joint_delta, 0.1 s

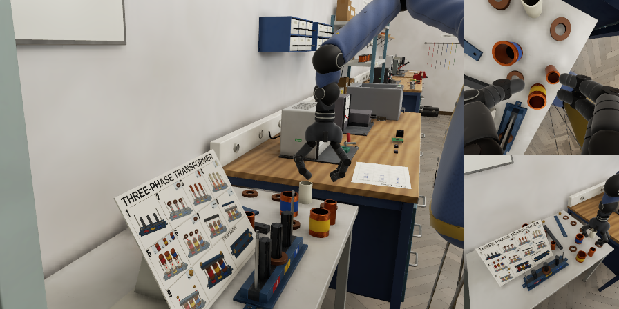R joints 119 46 -136 134 -60 -1 -40, 544 -271 149, 0 0 -100, -87 -49 0, 56, tips 0 -40 166, 15 38 167, -15 38 167. Torso joints 796. Base. Camera 64 910 551, 55 -79 -26, -82 -57 1

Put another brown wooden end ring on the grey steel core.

R499550463477506483399499t500500500i500500500m500500501 T499 B500500500
